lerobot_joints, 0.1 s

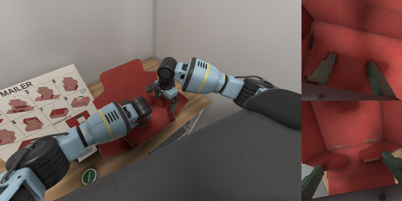R joints 69 44 -60 98 65 -96 -56, 472 -263 91, -5 0 -100, 98 21 -5, 110. L joints 78 -8 -91 69 46 -82 91, 457 -102 17, 25 5 -97, 19 -98 0, 60. Torso joints 464. Base. Head -25 52. Camera 142 -31 615, 56 -26 -79, -42 -91 0
{"right_j1.pos": 69.4, "right_j2.pos": 43.9, "right_j3.pos": -59.6, "right_j4.pos": 98.1, "right_j5.pos": 64.9, "right_j6.pos": -96.4, "right_j7.pos": -56.3, "right_grip.pos": 100, "left_j1.pos": 78.4, "left_j2.pos": -7.5, "left_j3.pos": -91.2, "left_j4.pos": 68.7, "left_j5.pos": 45.5, "left_j6.pos": -82.3, "left_j7.pos": 91.5, "left_grip.pos": 54, "t1.pos": 463.5, "forward.pos": 0.0, "left.pos": 0.0, "turn_left.pos": 0.0, "pan.pos": -25.1, "tilt.pos": 51.9}

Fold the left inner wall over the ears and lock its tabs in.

{"right_j1.pos": 69.0, "right_j2.pos": 43.9, "right_j3.pos": -59.6, "right_j4.pos": 98.4, "right_j5.pos": 64.0, "right_j6.pos": -95.0, "right_j7.pos": -56.2, "right_grip.pos": 97, "left_j1.pos": 77.8, "left_j2.pos": -8.0, "left_j3.pos": -91.7, "left_j4.pos": 67.0, "left_j5.pos": 45.4, "left_j6.pos": -81.2, "left_j7.pos": 90.9, "left_grip.pos": 55, "t1.pos": 462.5, "forward.pos": 0.0, "left.pos": 0.0, "turn_left.pos": 0.0, "pan.pos": -25.0, "tilt.pos": 51.9}
